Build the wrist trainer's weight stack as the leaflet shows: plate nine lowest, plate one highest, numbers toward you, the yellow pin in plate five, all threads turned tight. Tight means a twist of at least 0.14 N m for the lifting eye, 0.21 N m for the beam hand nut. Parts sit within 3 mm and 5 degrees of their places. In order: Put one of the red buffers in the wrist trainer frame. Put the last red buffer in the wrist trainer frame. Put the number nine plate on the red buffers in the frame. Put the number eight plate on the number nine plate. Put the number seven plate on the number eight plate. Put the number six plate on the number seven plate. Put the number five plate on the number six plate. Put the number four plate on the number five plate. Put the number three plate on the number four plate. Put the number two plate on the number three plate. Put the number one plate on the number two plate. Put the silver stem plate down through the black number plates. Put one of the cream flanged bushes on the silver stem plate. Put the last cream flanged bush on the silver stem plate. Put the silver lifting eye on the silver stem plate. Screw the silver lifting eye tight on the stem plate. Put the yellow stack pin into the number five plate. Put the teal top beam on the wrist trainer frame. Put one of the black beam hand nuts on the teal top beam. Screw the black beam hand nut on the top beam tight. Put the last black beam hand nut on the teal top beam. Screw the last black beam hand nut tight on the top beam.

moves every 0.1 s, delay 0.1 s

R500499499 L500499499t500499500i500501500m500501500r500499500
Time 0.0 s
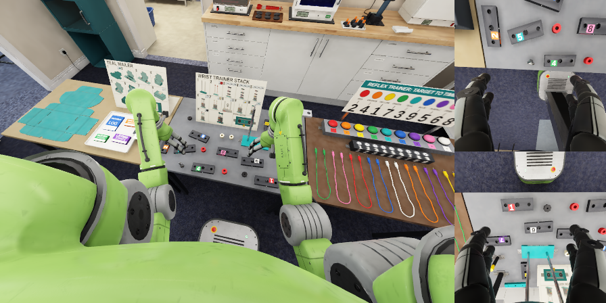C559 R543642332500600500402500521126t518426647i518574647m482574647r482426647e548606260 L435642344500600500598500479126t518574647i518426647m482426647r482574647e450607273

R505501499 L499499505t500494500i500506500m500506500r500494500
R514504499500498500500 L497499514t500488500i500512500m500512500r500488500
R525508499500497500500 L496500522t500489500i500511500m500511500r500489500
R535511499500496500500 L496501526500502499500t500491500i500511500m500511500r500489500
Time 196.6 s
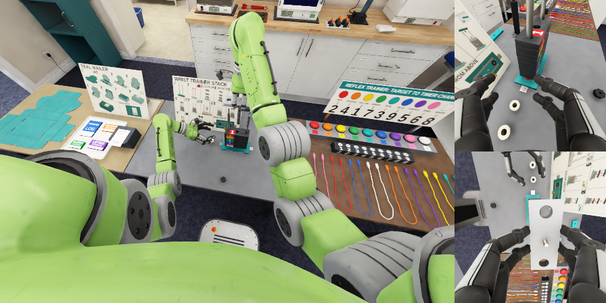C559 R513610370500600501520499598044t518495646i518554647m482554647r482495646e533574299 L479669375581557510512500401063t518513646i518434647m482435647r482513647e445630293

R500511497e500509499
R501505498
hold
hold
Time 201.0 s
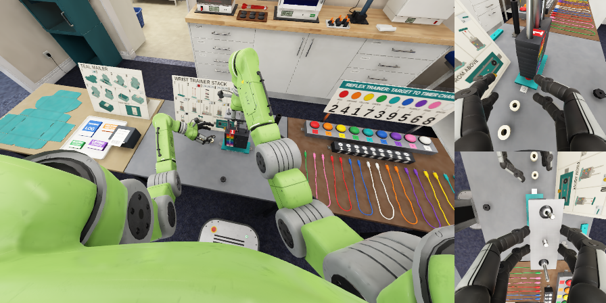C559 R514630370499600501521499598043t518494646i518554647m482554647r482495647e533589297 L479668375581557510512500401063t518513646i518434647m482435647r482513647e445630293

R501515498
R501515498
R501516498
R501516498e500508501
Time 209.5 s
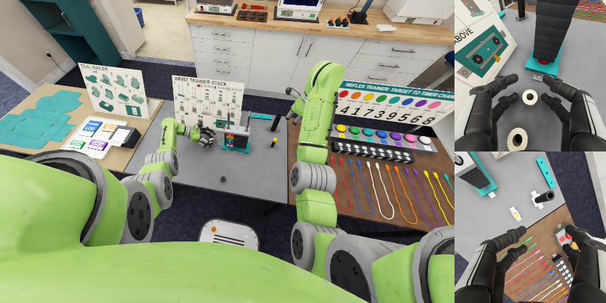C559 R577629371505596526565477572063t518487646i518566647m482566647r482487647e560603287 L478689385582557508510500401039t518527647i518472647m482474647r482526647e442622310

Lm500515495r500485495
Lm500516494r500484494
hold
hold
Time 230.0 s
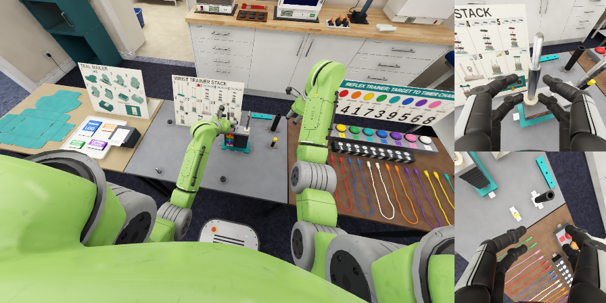C559 R577628372505596526565477572063t518487646i518566647m482566647r482487647e560603288 L503644381538557573589498455039t518527647i518472647m482483645r482520646e456632265

hold
L499500498
L499500497
L499500496
L499501497
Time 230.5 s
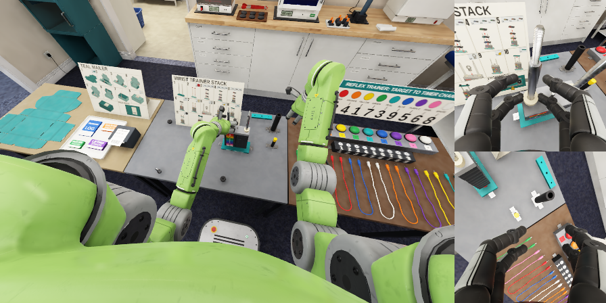C559 R577628372505596526565477572063t518487646i518566647m482566647r482487647e560603288 L503645380538557573589498455039t518527647i518472647m482483645r482520646e456632264

L499502497
L499503497500500500500
L500504497
L500505498
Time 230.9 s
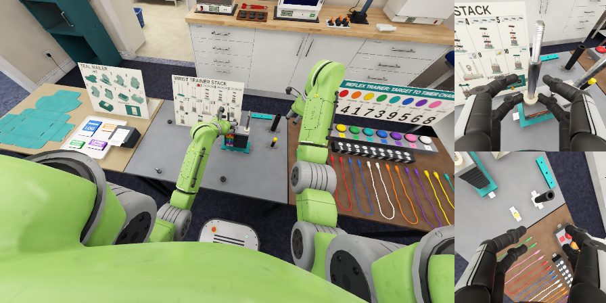C559 R577628372505596526565477572063t518487646i518566647m482566647r482487647e560603288 L503645380538557573589498455039t518527647i518472647m482483645r482519646e455632264

L500505498
L499505498
hold
L500502498
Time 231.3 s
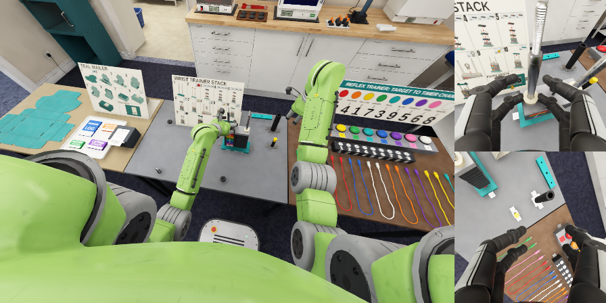C559 R577628372505596526565477572063t518487646i518566647m482566647r482487647e560603288 L503648380538557573589498455039t518527647i518472647m482483645r482519646e455632263

hold
hold
hold
Lm500490500r500510500
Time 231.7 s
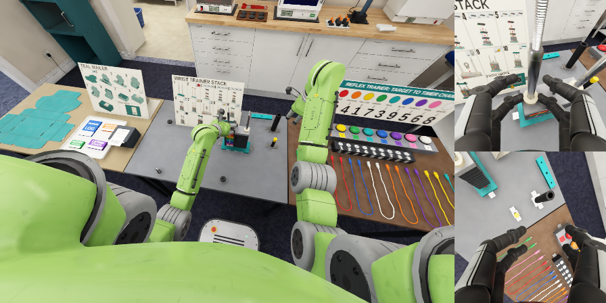C559 R577628372505596526565477572063t518487646i518566647m482566647r482487647e560603288 L503648380538557573589498455039t518527647i518472647m482483645r482519646e455632263

Lm500492499r500509499
L499499498m500492498r500509499
Lm500492500r500509500
Lm500496502r500503501
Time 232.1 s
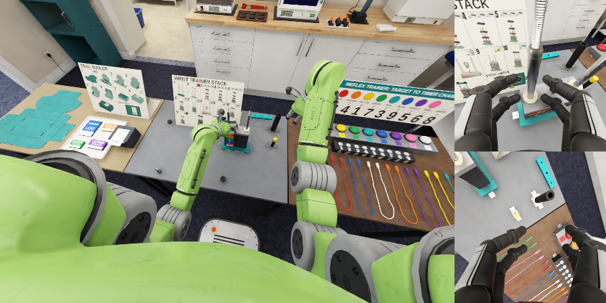C559 R577628372505596526565477572063t518487646i518566647m482566647r482487647e560603288 L503648380538557573589498455039t518527647i518472647m482475644r482528645e455632263

Lr500499501
L500499499
Lm500501501
hold
hold
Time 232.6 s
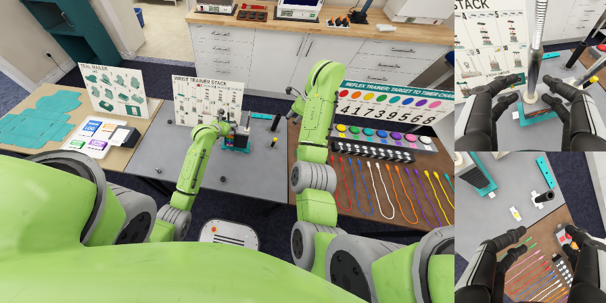C559 R577628372505596526565477572063t518487646i518566647m482566647r482487647e560603288 L503648380538557573589498455039t518527647i518472647m482472646r482528646e455632263

L496494492t500495500i500505500m500505500r500496500
L492489483m500505500
L487484474t500495500i500505500m500505500r500496500
L485482470t500496500i500504500m500505500r500496500
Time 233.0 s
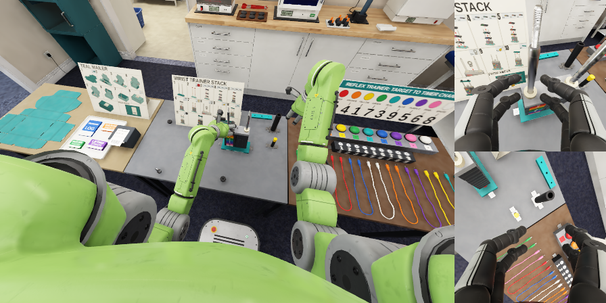C559 R577628372505596526565477572063t518487646i518566647m482566647r482487647e560603288 L501645375538557573589498455031t518523647i518476647m482476647r482525646e454632260

L484482470i500503500r500496500
L485485473499501501500t500497499i500504499m500504499
L484490482497502503500t500500499i500501500m500501500r500498500
L483495492494504505500t500501500
